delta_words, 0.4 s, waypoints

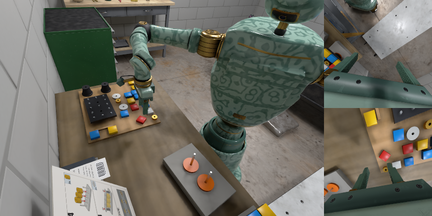R -45 499 557, 1 100 0, -37 1 93, 52. L 612 368 142, 0 100 0, 92 0 -40, 110. Base. Camera 625, 5 67 74, 100 -7 0

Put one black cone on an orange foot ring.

R left 105 down 13 away 112 cw 7 L right 0 tipaway 0 B500500500
